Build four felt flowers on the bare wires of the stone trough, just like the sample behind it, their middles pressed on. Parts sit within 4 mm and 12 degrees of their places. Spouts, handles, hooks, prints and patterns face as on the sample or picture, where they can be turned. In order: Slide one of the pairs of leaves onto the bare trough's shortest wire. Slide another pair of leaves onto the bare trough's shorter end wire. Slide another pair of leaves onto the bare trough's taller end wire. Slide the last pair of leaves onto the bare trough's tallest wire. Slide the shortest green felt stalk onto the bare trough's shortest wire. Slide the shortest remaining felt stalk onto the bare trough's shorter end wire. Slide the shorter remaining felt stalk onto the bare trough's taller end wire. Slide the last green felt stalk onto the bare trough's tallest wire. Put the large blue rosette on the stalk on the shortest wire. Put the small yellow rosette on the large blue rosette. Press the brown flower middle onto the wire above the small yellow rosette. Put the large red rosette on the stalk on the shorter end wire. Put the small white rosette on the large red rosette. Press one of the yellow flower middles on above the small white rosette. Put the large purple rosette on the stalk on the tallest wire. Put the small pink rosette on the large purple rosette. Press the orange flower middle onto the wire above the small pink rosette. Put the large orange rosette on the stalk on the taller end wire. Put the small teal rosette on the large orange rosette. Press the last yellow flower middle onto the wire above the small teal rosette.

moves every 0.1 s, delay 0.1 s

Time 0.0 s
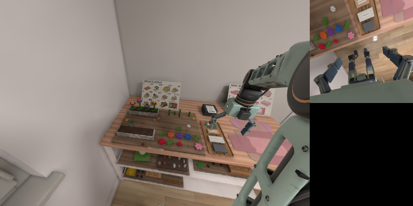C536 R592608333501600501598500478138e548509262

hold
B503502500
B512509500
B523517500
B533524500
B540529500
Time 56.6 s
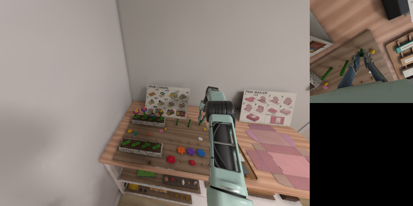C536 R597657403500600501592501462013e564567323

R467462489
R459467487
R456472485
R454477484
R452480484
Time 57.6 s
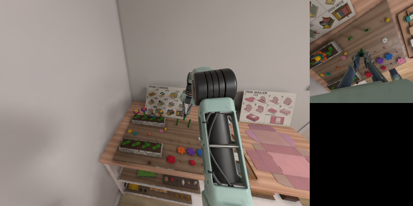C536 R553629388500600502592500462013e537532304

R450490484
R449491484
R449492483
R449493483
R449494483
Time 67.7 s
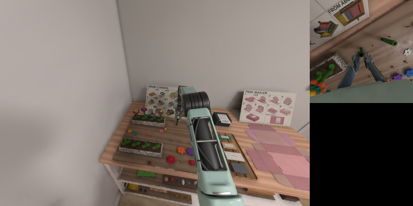C536 R549659406500600501592500461013e538560323

R495476493
R489469485
R481465476
R475468468
R471470463
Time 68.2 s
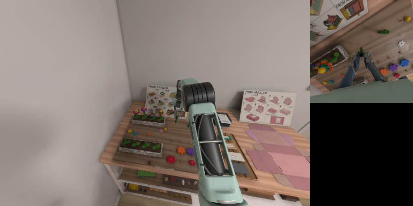C536 R542644399500600502592500461013e535547316

R470472461
R471475462
R470477461
R469477460
R468478459
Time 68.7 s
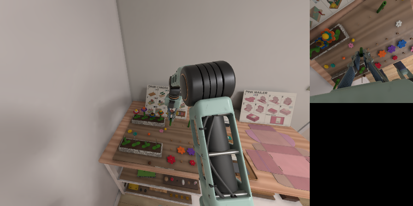C536 R527630377500600502592500461013e528527297

R469480460
R469482460
R469484460
R469486461
R473490466
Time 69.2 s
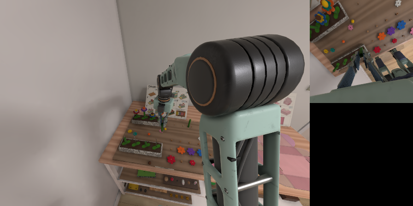C536 R510620355500600502592500461013e526515277

R479496473
R487503484
R494507493
R498507497
R499505499
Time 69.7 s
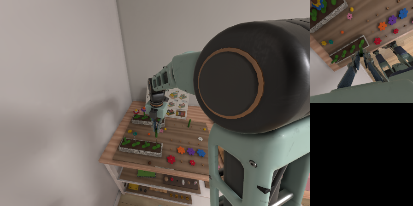C536 R502620345500600501592500461013e526511268

hold
hold
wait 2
R501501500
R501503501
R500505501
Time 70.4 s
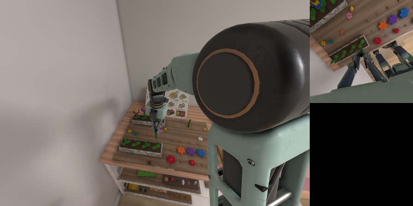C536 R502621345500600501592500461013e526512269

R500505500
R500505500
R500505500
R500504500
hold
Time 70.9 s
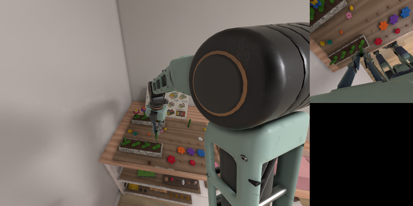C536 R502624345500600501592500461013e525512270

hold
R500505500e495501501
R500511500
R500520500
R500527500
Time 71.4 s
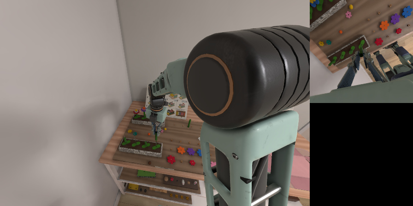C536 R502627345500600501592500461013e524513271

R500530500
R500530500
R500526500
R500521500
R500514499
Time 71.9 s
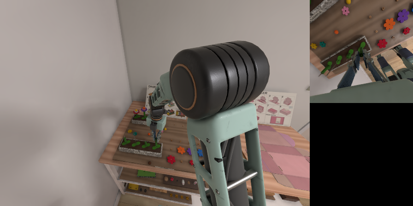C536 R502642345500600501592500461013e520517278

R500508500500500500510
R500504500
hold
hold
hold
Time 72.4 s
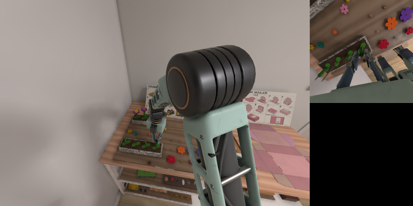C536 R502646345500600501592500461023e519518280

hold
hold
hold
hold
R500494500
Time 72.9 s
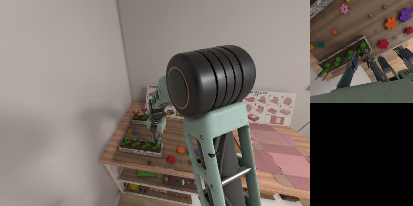C536 R502646345500600501592500461023e519518280

R500486500
R500476500
R501471501
R505474504
R510480508
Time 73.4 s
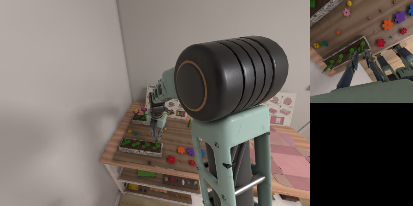C536 R502635345500600501592500461023e522515275

R521486517
R532492525500500500505
R540496530
R542500532
R543502533
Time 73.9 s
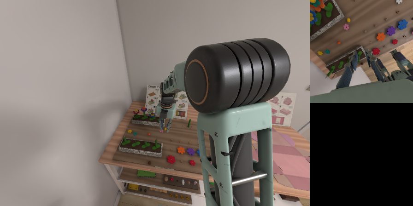C536 R518629357500600501592500461028e526516279

R543504533
R542505533
R542506532
R542507532
R543508533
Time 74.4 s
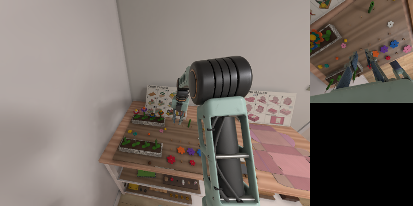C536 R541632375500600500592500461028e532524294

R542510533501500500500
R542511532
R541513531
R539515530
R534517526
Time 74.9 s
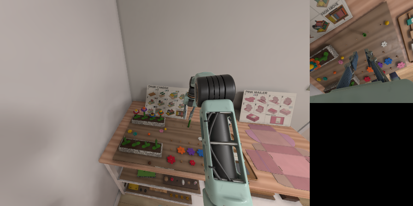C536 R563638393500600500592500461028e542539310

R528518521
R516516513
R506513506
R501509502
R500505501
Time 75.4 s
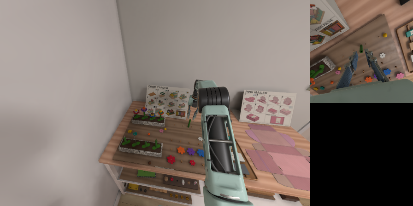C536 R573646401500600500592500462028e550552319

hold
hold
hold
hold
R500504500
R500508499
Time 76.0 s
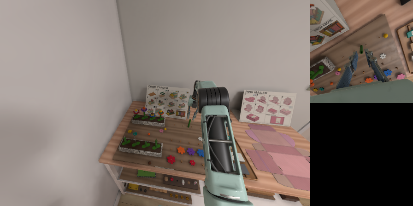C536 R573647401500600501592500461028e550552319

R500513499
R500515500
R500514500
R500510500
hold
